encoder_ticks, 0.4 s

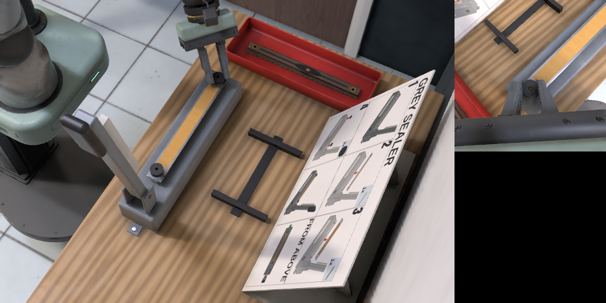R joints 25 17 65 119 -58 61 -69, 475 132 93, 42 -35 -83, -64 -77 0, 23. Torso joints 346. Camera 838 -514 1097, -23 43 -87, 88 47 0
2337,2237,2790,3404,1393,2745,1264,23,346

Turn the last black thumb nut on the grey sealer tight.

2230,2303,2717,3323,1423,2894,1425,0,346
